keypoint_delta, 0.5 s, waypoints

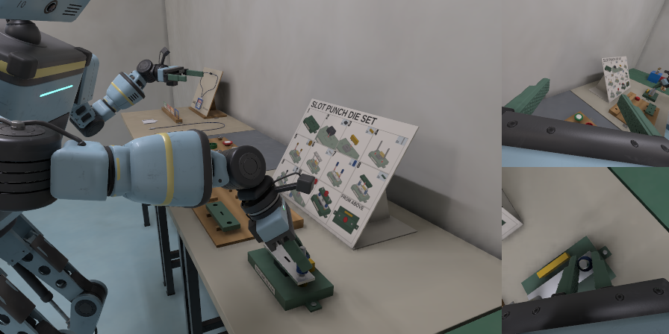R 86 385 578, 53 85 -1, -2 0 -100, 21. L -228 150 1467, 91 7 -41, -41 4 -91, 110. Camera 1260, -1 34 94, 100 2 0

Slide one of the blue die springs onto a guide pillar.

R500510500499499478500499520 L500500500
